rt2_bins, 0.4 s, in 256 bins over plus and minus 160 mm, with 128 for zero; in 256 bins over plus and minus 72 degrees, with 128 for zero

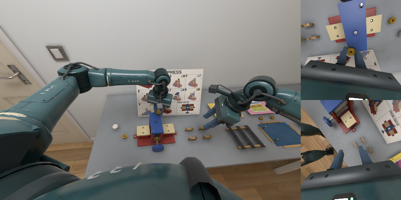R 440 -111 213, 1 35 -94, 100 1 1, 46. L 474 106 151, 0 0 -100, -1 100 0, 23. Base. Camera 107 27 599, 68 23 -70, 32 -95 0

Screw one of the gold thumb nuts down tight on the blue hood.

0 128 128 128 128 128 128 148 128 128 128 128 128 128 167 128 128 128
